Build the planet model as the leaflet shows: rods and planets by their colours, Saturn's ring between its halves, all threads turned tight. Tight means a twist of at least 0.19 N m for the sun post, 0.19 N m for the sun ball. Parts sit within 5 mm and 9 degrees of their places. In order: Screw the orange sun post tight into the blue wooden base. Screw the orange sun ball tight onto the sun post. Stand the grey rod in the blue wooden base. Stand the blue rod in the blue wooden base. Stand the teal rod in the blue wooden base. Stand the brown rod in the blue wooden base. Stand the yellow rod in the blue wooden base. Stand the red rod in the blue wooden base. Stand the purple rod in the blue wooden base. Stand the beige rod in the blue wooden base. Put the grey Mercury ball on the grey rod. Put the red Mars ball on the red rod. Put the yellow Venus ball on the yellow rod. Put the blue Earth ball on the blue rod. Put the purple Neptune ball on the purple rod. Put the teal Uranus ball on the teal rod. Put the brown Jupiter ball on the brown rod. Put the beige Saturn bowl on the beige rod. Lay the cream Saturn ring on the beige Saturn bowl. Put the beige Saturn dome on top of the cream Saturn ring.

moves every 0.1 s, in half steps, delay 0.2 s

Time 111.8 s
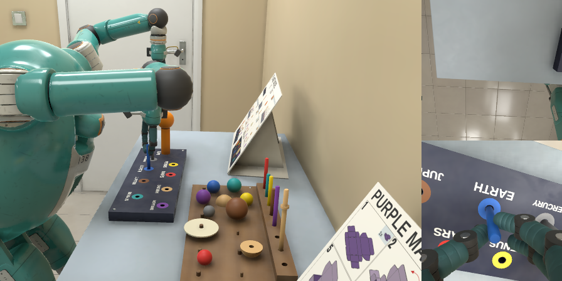C519 R458605538492600506468492594008t500491645i512510647m488522646e482542462 L456570625500600500499500400126t500575645i512426647m488426647e388532647

R500512500
R500510500
R500510500
R500512500
R500510500
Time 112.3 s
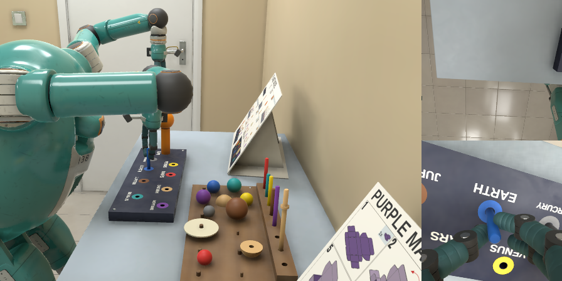C519 R458608538492600506468492594008t500491645i512510647m488522646e482543462 L456570625500600500499500400126t500575645i512426647m488426647e388532647

hold
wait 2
Rt500500501i500498499
Rt500501500i500499500
Rt500499500i500501500m500502500
R500498500t500498499i500503500m500503500
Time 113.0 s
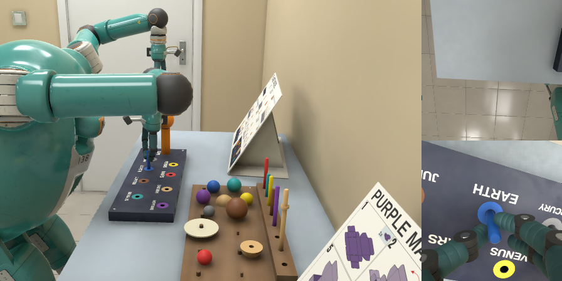C519 R458610538493600506468492594009t500490645i512510647m488522646e482544462 L456570625500600500499500400126t500575645i512426647m488426647e388532647

R500488500t500496499i500504499m500505500
R500474500t500488500i500511499m500508500
R500456500m500504500
R504446497500498500500i500507500m500501500
R532450484500494500500m500496500
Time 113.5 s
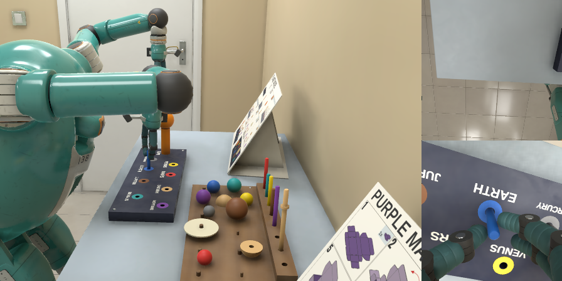C519 R458606538493600506468492594022t500483645i512517646m488528647e482541462 L456570625500600500499500400126t500575645i512426647m488426647e388532647

R562464469498490500500m500494500
R590478455498486498500m500494500e502486448
R605488446498480496500e501492442
R612494441498476496500e500500448
R612496443498474496500e499502456
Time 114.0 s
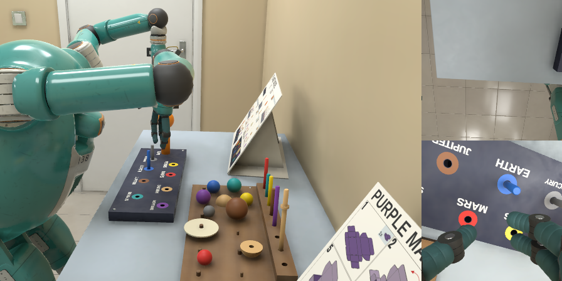C519 R473596531493600505460493591028t500477645i512522646m488523647e483537451 L456570625500600500499500400126t500575645i512426647m488426647e388532647

R614498443498472496500e498502466
R614496443498472496500e497502473
R614498443497472496500e498502484
R612500443497472496500e499502492
R612498443498472496500e500502500
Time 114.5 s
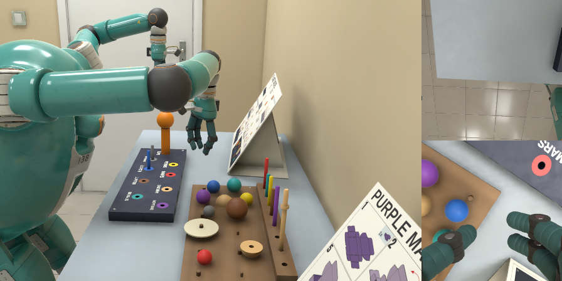C519 R501595517495600503441495581027t500477645i512522646m488522647e482537443 L456570625500600500499500400126t500575645i512426647m488426647e388532647

R612496443499474494500e503500512
R607502447498476496500e503504525
R601506452498480496500e503506539
R577516463498486496500
R551520476498492498500
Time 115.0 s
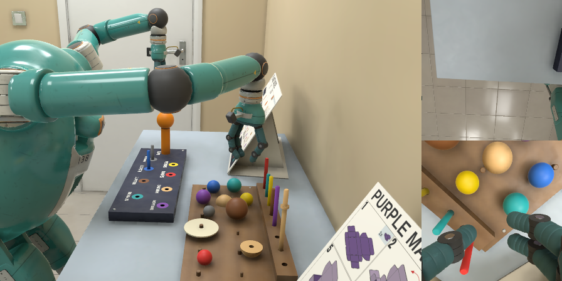C519 R534595501498600501422498563027t500477645i512522646m488522647e483539448 L456570625500600500499500400126t500575645i512426647m488426647e388532647

R526518489498496498500
R510504499
hold
hold
R500520500
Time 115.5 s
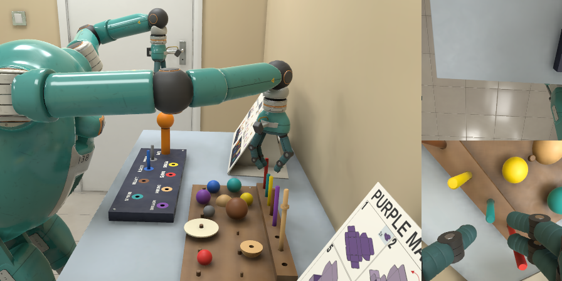C519 R544598496500600499419500559027t500477645i512522646m488522647e483541452 L456570625500600500499500400126t500575645i512426647m488426647e388532647

R502540498
R502550498
R502542500502500500500
R500526502
hold
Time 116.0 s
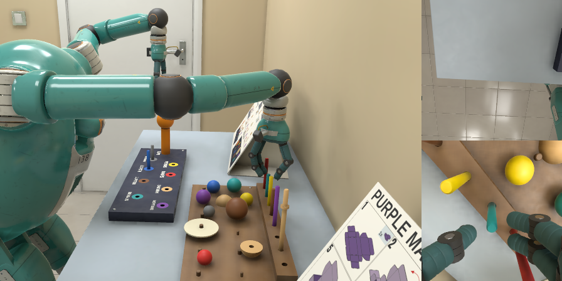C519 R544604496500600499419500559027t500477645i512522646m488522647e483544452 L456570625500600500499500400126t500575645i512426647m488426647e388532647

hold
hold
Rt500504502i500496501
hold
Rt500505501i500496501
Rt500508500i500495500
